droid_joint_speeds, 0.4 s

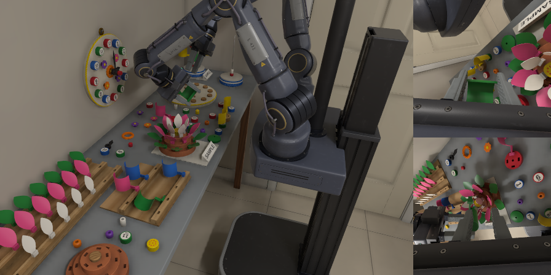R joints 11 19 33 109 -6 39 43, 444 -44 254, 21 51 -84, -32 -77 -55, 30. L joints -32 46 -44 93 43 91 116, 402 68 195, -47 -59 -65, 47 45 -75, 47. Torso joints 526. Base. Camera 52 1056 680, 24 -81 -53, -95 -31 4

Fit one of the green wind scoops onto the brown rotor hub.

[0.00, 0.00, 0.00, 0.00, 0.00, 0.00, 0.00, 0.73, -0.12, -0.09, 0.04, 0.33, 0.48, -0.26, 0.38, 0.66, 0.000, 0.000, 0.000, 0.000]
